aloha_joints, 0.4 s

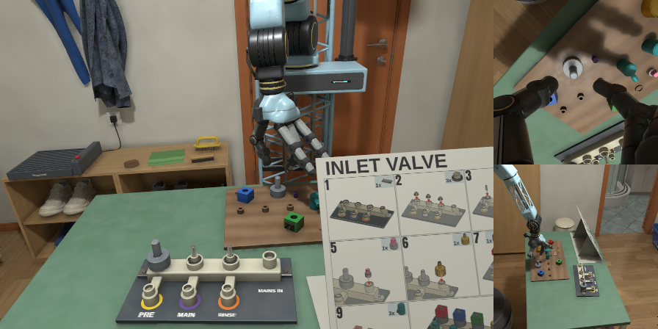R joints 19 29 10 129 -3 21 -59, 559 -70 110, 5 6 -100, 61 79 7, 49, tips 0 -37 175, 30 124 157, 0 35 178, -30 119 162. Torso joints 555. Base. Camera 1335 -63 458, -90 -10 -42, -9 99 -6
[0.332, 0.502, 0.181, 2.248, -0.057, 0.365, -1.037, 0.32, 0.000, -0.037, 0.175, 0.030, 0.124, 0.157, 0.000, 0.035, 0.178, -0.030, 0.119, 0.162, 0.555, 0.000, 0.000, 0.000]

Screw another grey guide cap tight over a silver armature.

[0.335, 0.514, 0.181, 2.243, -0.054, 0.361, -1.036, 0.29, 0.000, -0.033, 0.175, 0.030, 0.125, 0.157, 0.000, 0.031, 0.178, -0.030, 0.125, 0.157, 0.555, 0.000, 0.000, 0.000]
